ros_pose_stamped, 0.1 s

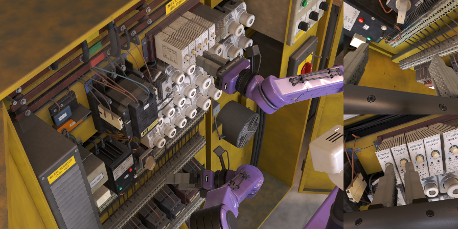R 541 -115 1427, 100 0 0, 0 -99 -10, 17. L 507 60 1092, 85 46 -26, 1 -49 -87, 94. Camera -92 671 2351, 46 -47 -75, -76 -65 -6
right_pose: {position: {x: 0.5413, y: -0.1153, z: 1.4269}, orientation: {x: -0.704, y: 0.037, z: -0.708, w: 0.035}}
right_gripper: {position: 0.0169}
left_pose: {position: {x: 0.5071, y: 0.0604, z: 1.0922}, orientation: {x: -0.755, y: 0.241, z: -0.420, w: 0.442}}
left_gripper: {position: 0.0940}

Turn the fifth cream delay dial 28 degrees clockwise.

right_pose: {position: {x: 0.5405, y: -0.1780, z: 1.4259}, orientation: {x: -0.707, y: -0.039, z: -0.705, w: -0.041}}
left_pose: {position: {x: 0.5073, y: 0.0595, z: 1.0921}, orientation: {x: -0.755, y: 0.241, z: -0.420, w: 0.442}}
